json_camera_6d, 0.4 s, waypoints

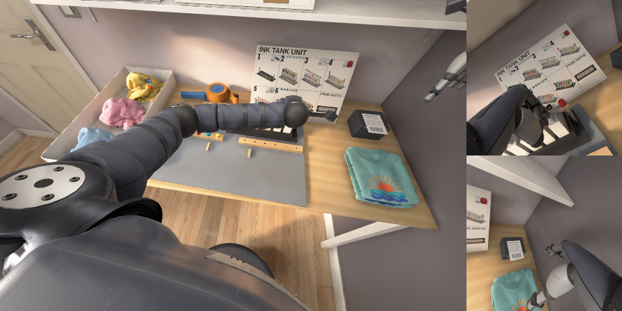R 527 -169 447, 0 56 83, 81 -49 32, 96, tips 15 -12 123, 21 106 124, 4 106 125, -13 107 122, -28 104 102. L 232 -154 688, 16 29 94, -16 95 -26, 0, tips 21 -45 80, 17 -50 125, 6 -43 75, -10 -40 66, -22 -38 60. Base. Head 27 56. Camera 619, 0 -56 -83
{"right": {"position": [0.527, -0.169, 0.447], "rotation": [-0.583, -0.674, 0.454, 0.813, -0.486, 0.322], "gripper": 0.096, "thumb": [0.015, -0.012, 0.123], "index": [0.021, 0.106, 0.124], "middle": [0.004, 0.106, 0.125], "ring": [-0.013, 0.107, 0.122], "little": [-0.028, 0.104, 0.102]}, "left": {"position": [0.232, -0.154, 0.688], "rotation": [0.973, 0.113, -0.201, -0.164, 0.952, -0.259], "gripper": 0.000, "thumb": [0.021, -0.045, 0.080], "index": [0.017, -0.050, 0.125], "middle": [0.006, -0.043, 0.075], "ring": [-0.010, -0.040, 0.066], "little": [-0.022, -0.038, 0.060]}, "base": [0.000, 0.000, 0.000], "head": [0.473, 0.978]}

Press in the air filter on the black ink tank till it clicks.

{"right": {"position": [0.529, -0.170, 0.450], "rotation": [-0.583, -0.673, 0.455, 0.813, -0.484, 0.325], "gripper": 0.096, "thumb": [0.015, -0.012, 0.123], "index": [0.021, 0.106, 0.124], "middle": [0.004, 0.106, 0.125], "ring": [-0.013, 0.107, 0.122], "little": [-0.028, 0.104, 0.102]}, "left": {"position": [0.222, -0.157, 0.688], "rotation": [0.975, 0.116, -0.191, -0.168, 0.945, -0.280], "gripper": 0.000, "thumb": [0.022, -0.045, 0.081], "index": [0.017, -0.046, 0.124], "middle": [0.006, -0.043, 0.075], "ring": [-0.010, -0.040, 0.066], "little": [-0.022, -0.038, 0.060]}, "base": [0.000, 0.000, 0.000], "head": [0.473, 0.978]}
